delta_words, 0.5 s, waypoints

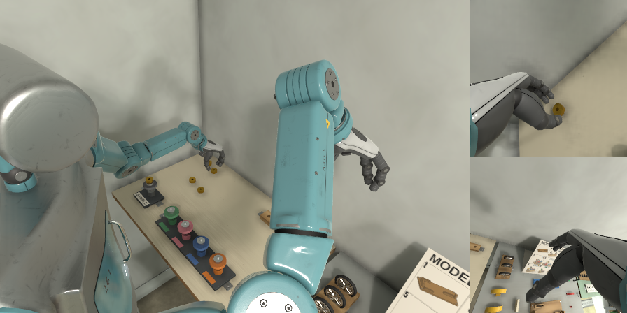R 201 375 440, 0 100 0, 98 0 22, 96, tips 15 -12 123, 21 106 124, 4 106 125. L -64 831 1081, -1 100 0, -75 -1 -66, 38, tips 15 -21 124, 24 -74 126, 6 -73 125. Base. Camera 1670, 2 59 81, 100 -3 0

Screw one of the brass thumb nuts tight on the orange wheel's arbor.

R right 0 L down 25 close 1t500500500i500500500m500500500 B500500500
